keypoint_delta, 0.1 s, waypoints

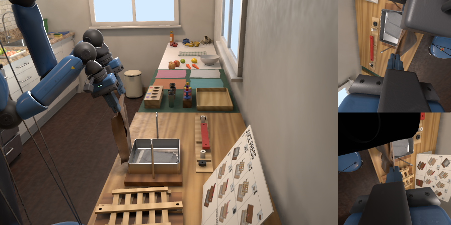R -202 416 1016, 38 92 6, 93 -38 -4, 2. L -200 390 1133, 40 91 -6, -91 40 2, 3. Base. Camera 709, -1 40 92, 100 3 0

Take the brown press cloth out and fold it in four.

R502501498500499500492503501 L500499502504498499495502500 B500499500
